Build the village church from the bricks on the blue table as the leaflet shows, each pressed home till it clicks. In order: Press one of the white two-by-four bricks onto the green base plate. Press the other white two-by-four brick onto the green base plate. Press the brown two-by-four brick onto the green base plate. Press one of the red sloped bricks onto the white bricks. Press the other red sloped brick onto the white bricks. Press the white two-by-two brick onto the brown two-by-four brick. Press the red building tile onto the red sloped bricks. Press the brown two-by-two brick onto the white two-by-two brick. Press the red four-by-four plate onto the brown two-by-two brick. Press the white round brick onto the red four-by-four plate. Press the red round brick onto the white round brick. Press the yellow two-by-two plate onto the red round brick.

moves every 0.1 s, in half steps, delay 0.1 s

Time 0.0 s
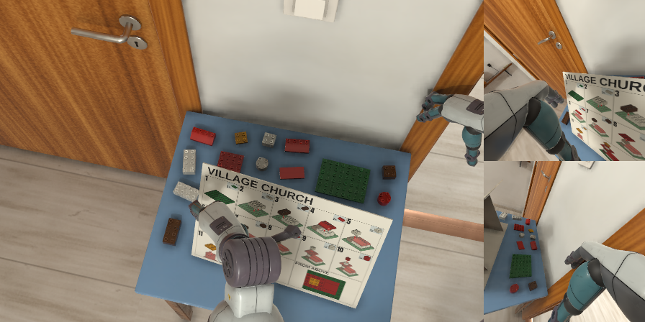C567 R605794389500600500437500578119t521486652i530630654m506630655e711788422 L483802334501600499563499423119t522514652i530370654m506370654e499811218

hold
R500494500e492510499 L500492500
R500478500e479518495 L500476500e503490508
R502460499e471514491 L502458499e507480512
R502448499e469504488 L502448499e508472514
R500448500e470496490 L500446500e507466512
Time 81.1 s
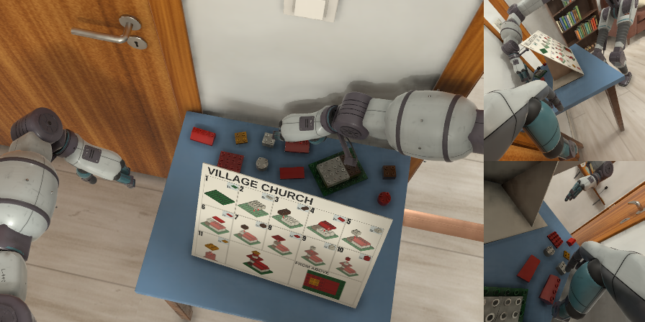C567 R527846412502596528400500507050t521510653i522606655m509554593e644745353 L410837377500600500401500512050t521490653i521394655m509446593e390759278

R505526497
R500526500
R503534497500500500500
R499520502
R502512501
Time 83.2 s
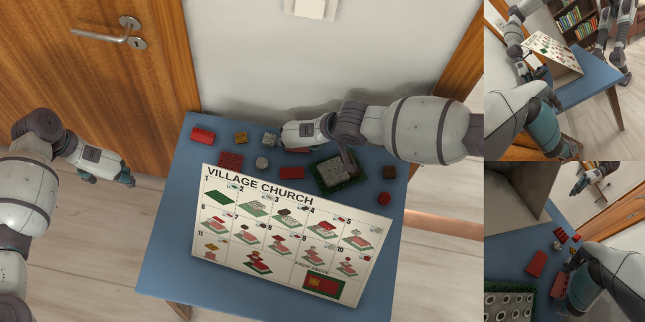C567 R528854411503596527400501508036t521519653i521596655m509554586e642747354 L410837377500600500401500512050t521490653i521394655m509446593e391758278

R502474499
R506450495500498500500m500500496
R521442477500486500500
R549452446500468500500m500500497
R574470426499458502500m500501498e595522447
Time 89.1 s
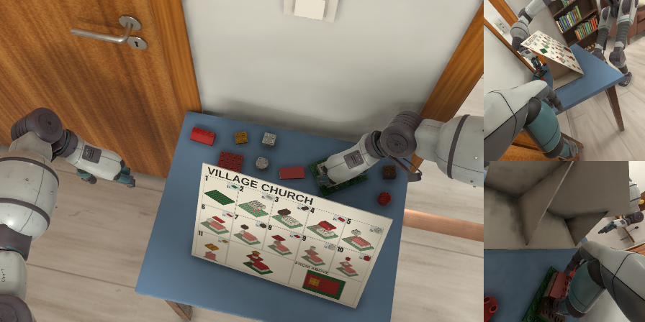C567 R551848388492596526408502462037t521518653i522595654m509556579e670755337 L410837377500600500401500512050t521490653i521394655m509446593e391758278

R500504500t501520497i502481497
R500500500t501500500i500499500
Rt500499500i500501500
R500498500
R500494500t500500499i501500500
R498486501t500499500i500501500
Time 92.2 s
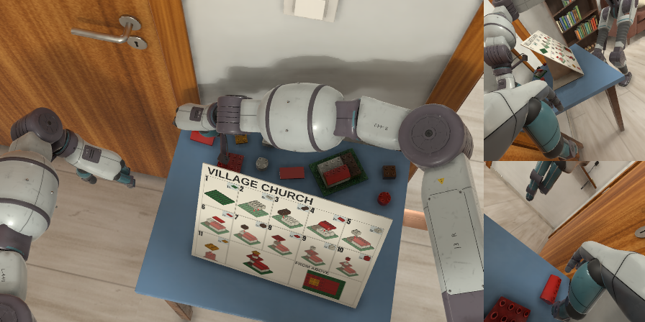C567 R464846419509596526405500531049t522510653i522605654m509555593e581745364 L410837377500600500401500512050t521490653i521394655m509446593e391758278

R502520501
R502528501
R500528500
R500526500
R500520500
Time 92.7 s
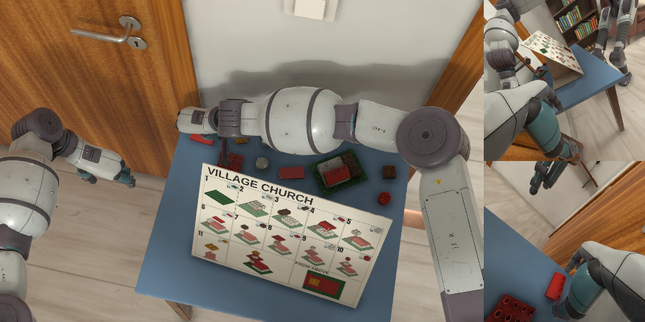C567 R464852419509596526405500531047t522512653i522604654m509555593e581749364 L410837377500600500401500512050t521490653i521394655m509446593e391758278

R500512500
R500506500e496496499
R500504500
hold
hold
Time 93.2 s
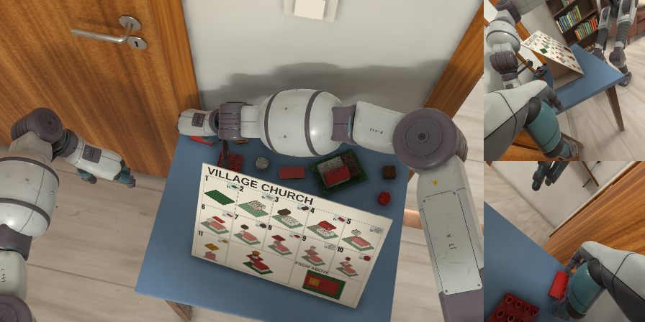C567 R464854419509596526405500531047t522512653i522604654m509555593e580750364 L410837377500600500401500512050t521490653i521394655m509446593e391758278

hold
Rt500503500i500498500
Rt500506500i500494500
Rt500509500i500491500
Rt499511500i500490500
Rt500501500i500498500
Rt501511499i502488499m500500498
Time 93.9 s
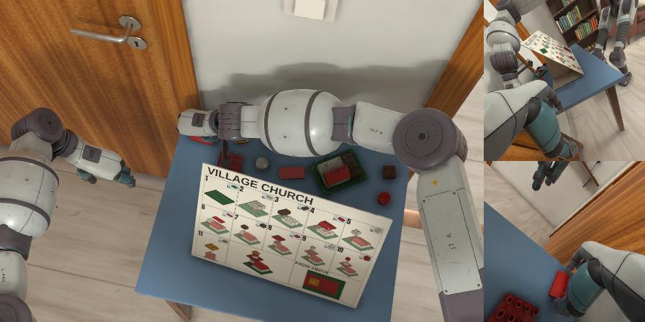C567 R464854419509596526405500531039t521518653i521598655m509555593e580750364 L410837377500600500401500512050t521490653i521394655m509446593e391758278

Rt502525496i503474496m500499496
Rt503536492i505464492
Rt503536492m500500496
Rt503538491i505464491m500500496
R500498500t503538491m500500496
R500494500m500500496
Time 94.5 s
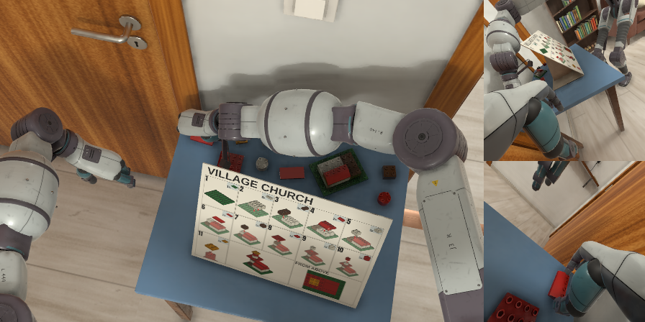C567 R464854419509596526405500531036t521519653i521596654m509554587e580749364 L410837377500600500401500512050t521490653i521394655m509446593e391758278

R500484500
R500460500m500500496
R500432500e511456497
R500402500m500500496e518442495
R501384498e519436493 Le500498500
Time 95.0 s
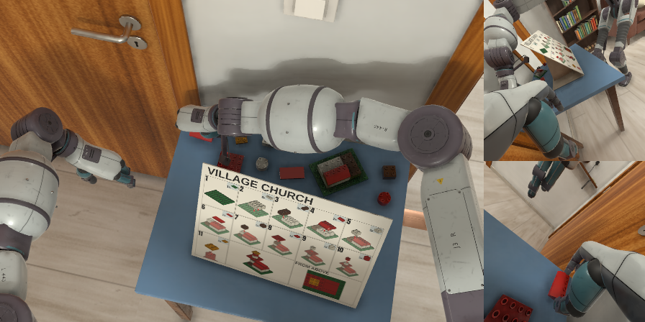C567 R464844419509596526405500531036t521519653i521596654m509554581e583742364 L410837377500600500401500512050t521490653i521394655m509446593e391758278

R502378499498502499500m500501498e519434491
R509382497498508499500
R532400491498528499500e540450491
R559426484498550499500e548458491
R583472481501570498500e553488497
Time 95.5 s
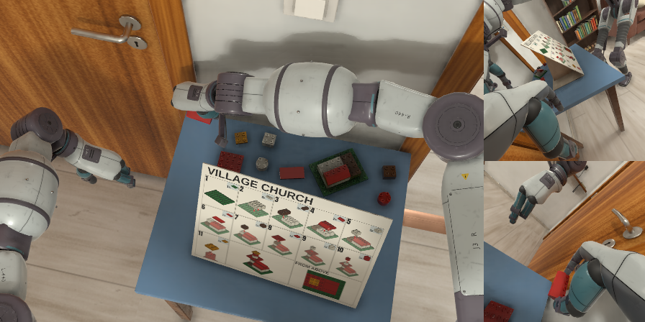C567 R469815418512596524410500543036t521519653i521596654m509555579e592727361 L410837377500600500401500512050t521490653i521394655m508446593e391758278

R596508478501582498500e538496499
R603538476501586498500e525500499
R603538476501588498500e507492498
R604542474499588496500e500500500
R605538475499590496500e498504501
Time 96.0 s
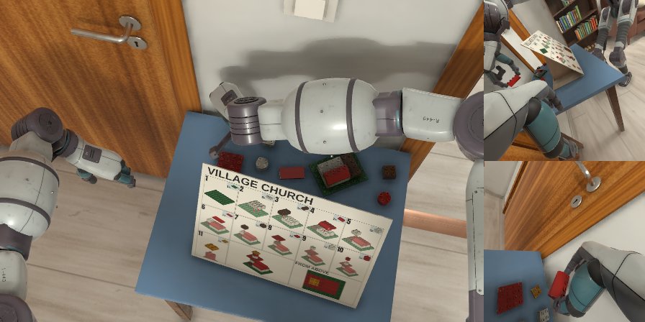C567 R494819411524597510461500592036t521519653i521596654m509555579e599726361 L410837377500600500401500512050t521490653i521394655m509446593e391758278

R607540475499590496500e499514504
R607540475499588496500e507520504
R609542476499588496500e511526505
R609542476497588495500e513522504
R609538476497590495500e516518503
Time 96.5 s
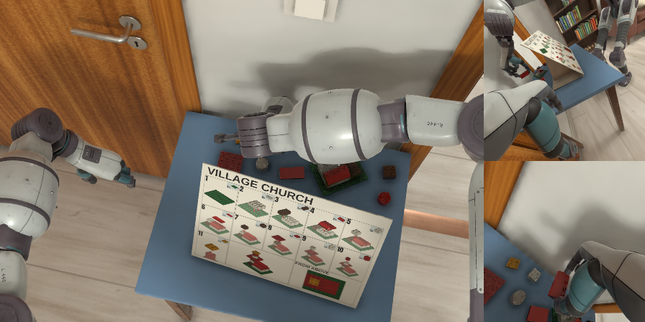C567 R522828404524597490538500592036t521519653i521596654m509555579e604731362 L410837377500600500401500512050t521490653i521394655m509446593e391758278

R608542473497588495500e529526502
R596542478499576496500e535534502
R580538482499564496500e537534501
R556530485497546497500e525528501
R534518491497528497500
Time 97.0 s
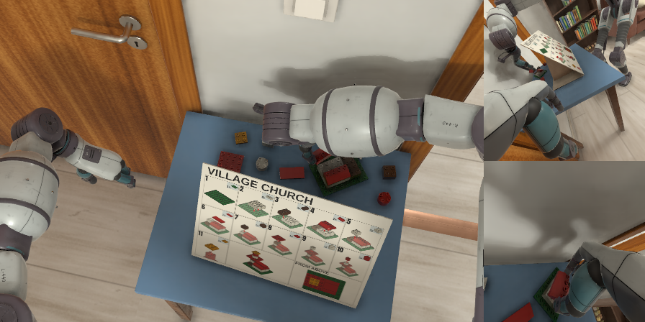C567 R546838398513596477587500549036t521519653i521596654m509555579e613738362 L410838377500600500401500512050t521490653i521394655m508446593e391758278

R518512495499516498500
R511510499
R506506500498504499500
hold
R500500500
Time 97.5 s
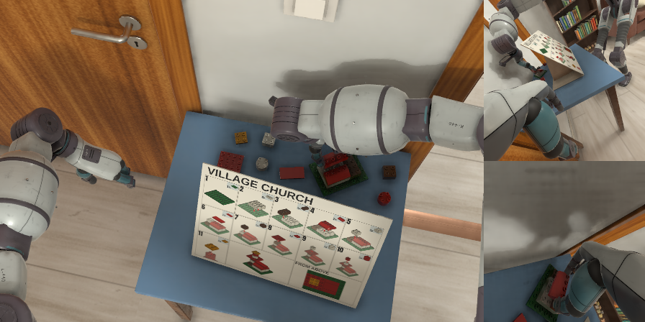C567 R550840397511596474592500539036t521519653i521596654m509555579e614740362 L410837377500600500401500512050t521490653i521394655m509446593e391758278

hold
hold
hold
R495506496502502501500
R492512493501502502500
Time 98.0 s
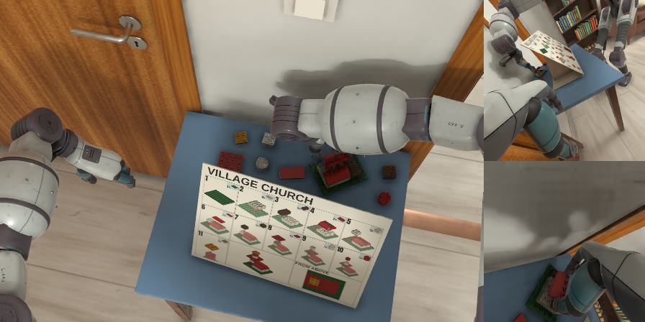C567 R549840397511596474592500538036t521519653i521596654m509555579e614740362 L410837377500600500401500512050t521490653i521394655m509446593e391758278

R493520496
R498524499
R501522498
R501518496
R501510496
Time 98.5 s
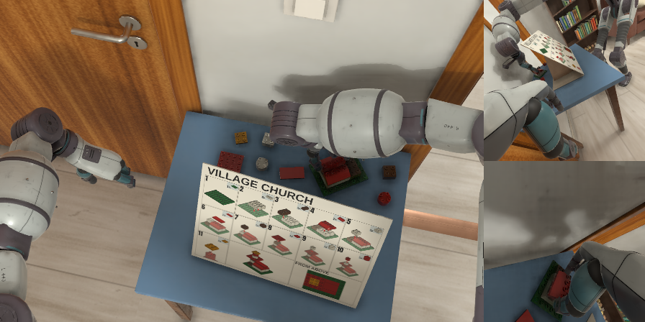C567 R548845396510596474592501538036t521519653i521596654m509555579e613743363 L410837377500600500401500512050t521490653i521394655m509446593e391758278

R501506498
R500504500
R500504500
R502504501
hold
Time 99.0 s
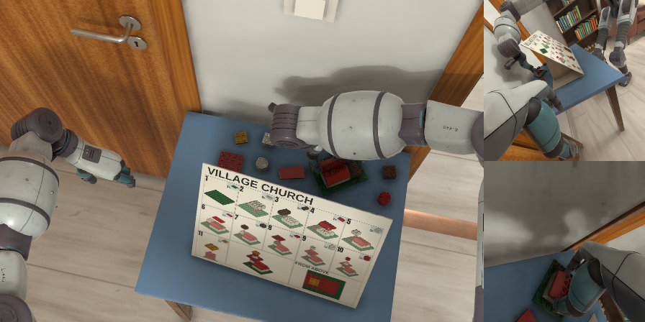C567 R548847395510596474592501538036t521519653i521596654m509555579e613744363 L410837377500600500401500512050t521490653i521394655m509446593e391758278

hold
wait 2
R501500498
R502498499
hold
hold
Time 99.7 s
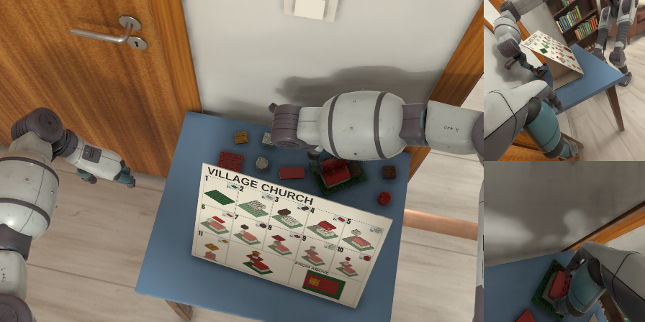C567 R549846395510596474592501538036t521519653i521596654m509555579e614744363 L410837377500600500401500512050t521490653i521394655m508446593e391758278

R500502500
hold
R500504500
hold
hold
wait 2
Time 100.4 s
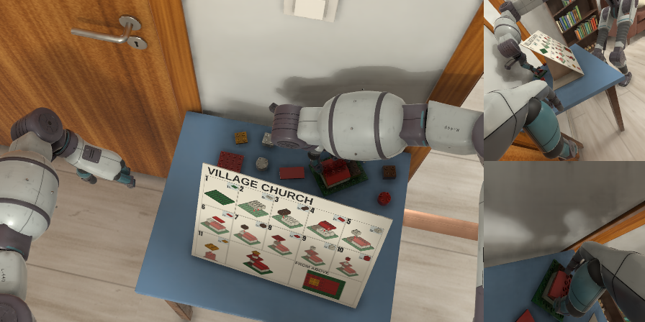C567 R549847395510596474592501538036t521519653i521596654m509555579e614744363 L410837377500600500401500512050t521490653i521394655m509446593e391758278

R498500499
R498498499t505538491m500501500
R498498499
hold
R500502500
hold
R500504500e496498501
Re496498501
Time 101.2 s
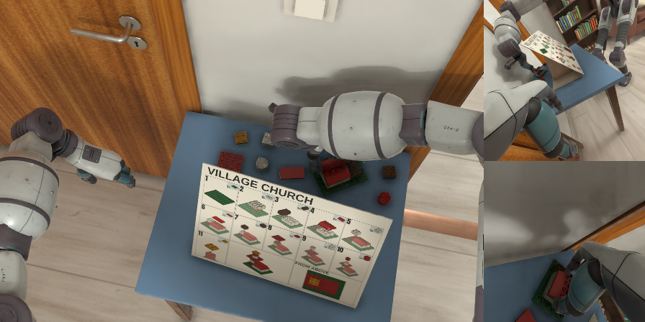C567 R549847395510596474592501538037t522519653i521596654m509556579e613744363 L410837377500600500401500512050t521490653i521394655m509446593e391758278

hold
R500504500
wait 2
R501500498
R502498499501498502500
hold
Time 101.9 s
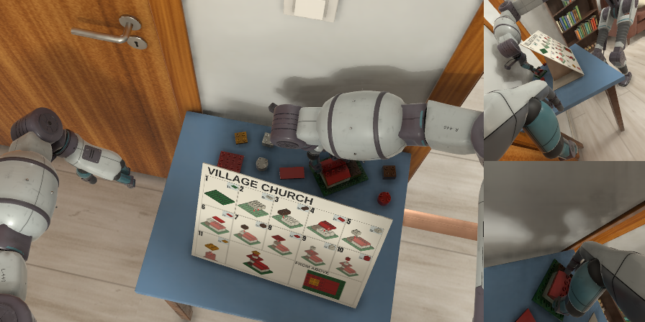C567 R549847395510596474592501538037t522519653i521596654m509556579e614743363 L410837377500600500401500512050t521490653i521394655m509446593e391758278

hold
R500502500
R498504499
R500504500t502538491i506464491
R500504500
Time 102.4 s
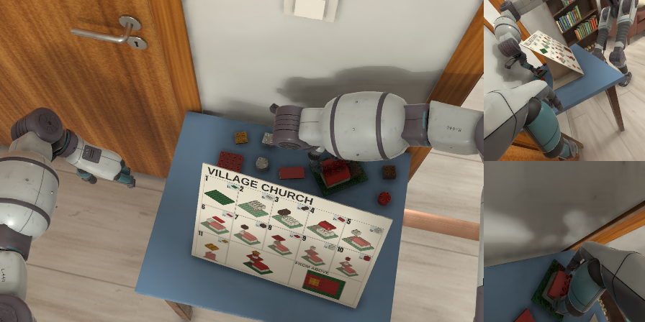C567 R549847395509596475592502539037t522519653i521596654m509556579e614743363 L410837377500600500401500512050t521490653i521394655m509446593e391758278

hold
hold
hold
R499508502
R499512504
R499516504
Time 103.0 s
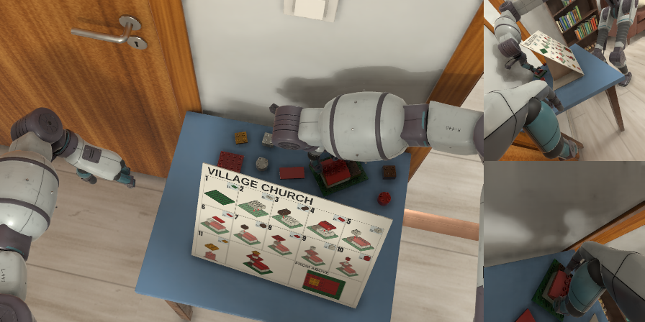C567 R549847395509596475592501539036t521519653i522596655m509556579e614744363 L410837377500600500401500512050t521490653i521394655m509446593e391758278

R499518504
R498520506
R498524506
R499524502
hold
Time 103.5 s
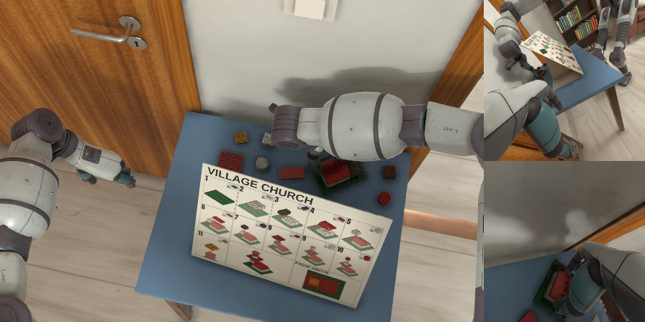C567 R548848396509596475592501538036t519520653i521596654m509556579e613745363 L410837377500600500401500512050t521490653i521394655m509446593e391758278

R501522496
R502522492
R504524493
R504526493
R502526494
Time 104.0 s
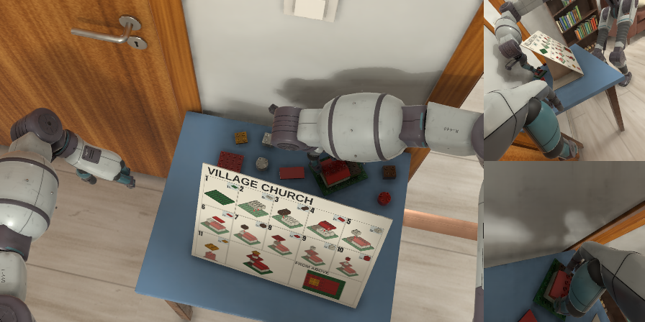C567 R549848395509597476592501539036t520519653i522596654m509556579e613745363 L410837377500600500401500512050t521490653i521394655m509446593e390758278

R501524496e493508502
R501516496e496500501
R501508496498500501500
R501508496
hold
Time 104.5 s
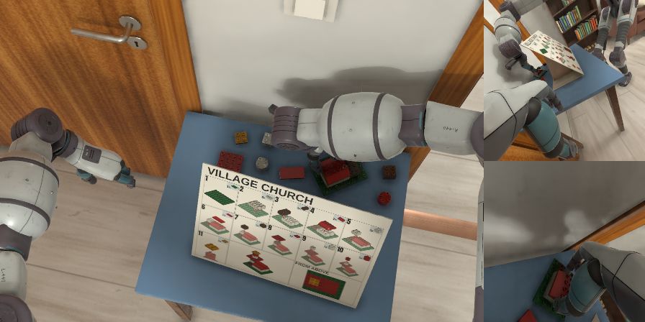C567 R549848395510596476592501539036t521519653i522596655m509556579e613744363 L410837377500600500401500512050t521490653i521394655m508446593e391758278

hold
R501504496500490500500
R501502496500478500500
R502502494500472500500
R502502492500470500500
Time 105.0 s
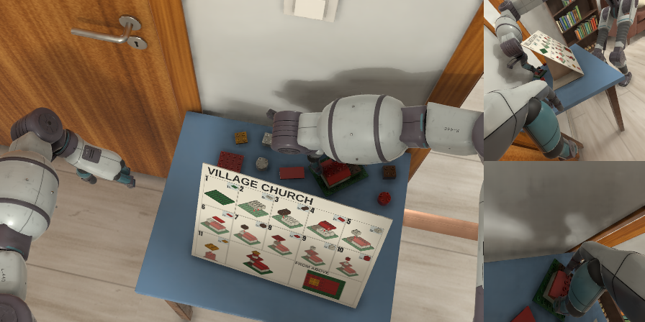C567 R549848395513596477587500550036t521519653i522596655m509556579e614742362 L410837377500600500401500512050t521490653i521394655m509446593e391758278

R502502492500470500500
R502502492500470500500e514486496
R502502494500472500500e512482495
R502502494500474500500
R501502496499484502500
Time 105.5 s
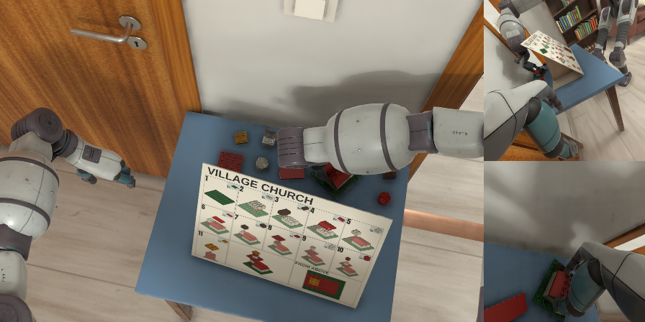C567 R549848393519596481571500570036t521519653i523596655m509556579e617739361 L410837377500600500401500512050t521490653i521394655m509446593e391758278

hold
hold
R499502502500500500500
hold
hold
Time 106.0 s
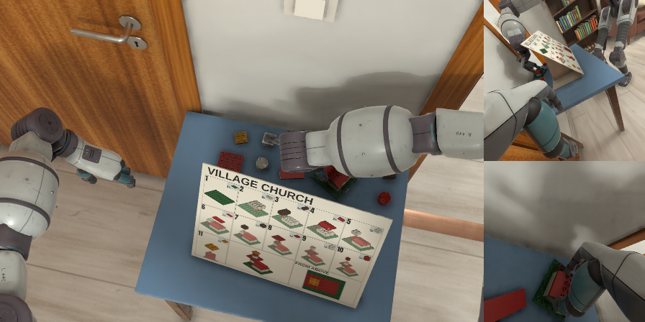C567 R549848393519596481570501572038t521518653i522597655m509556579e618739361 L410837377500600500401500512050t521490653i521394655m509446593e391758278

hold
R500500500t501520497i502481497
Rt500501500i500499500
Rt500499500i500501500
R500498500
R500494500t501500500i501500500
R500486500t500499500i500501500
R500460500t500496500i500504500m500500501
R498436501500496500500t500492500i499508500m500499506e511462491
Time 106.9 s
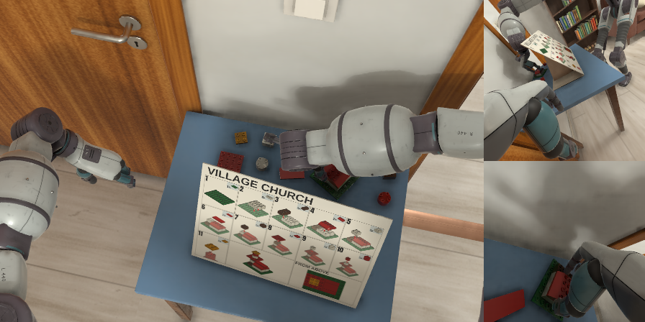C567 R550844393518596481570501572042t521516653i522600655m509556579e619737361 L410837377500600500401500512050t521490653i521394655m509446593e391758278

R483420508502480501500t500494500i499506500m500500507e508448488
R469422512502460501500t500497500m500500507e510448486
R454446522501438502500m500500507e510462488
R446478528501424504500m500499506e517478491
R443500529501416504500m500499505e523494492
